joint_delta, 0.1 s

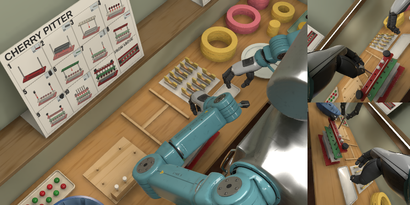R joints 3 83 -42 122 52 -21 11, 323 -308 202, 6 5 -100, 78 62 7, 37, tips 15 21 124, 24 73 125, 7 73 125. L joints 50 5 -86 113 11 -98 77, 332 -82 259, 7 -2 -100, -96 28 -7, 5, tips 15 -36 124, 24 -57 126, 6 -56 125. Torso joints 548. Base. Camera -44 588 1383, 38 -44 -82, -76 -65 0

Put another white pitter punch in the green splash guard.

R500500500500501501499499t500500500i500500500m500500500 L498492498494496501502495t501485495i498509497m500507497 B500500500
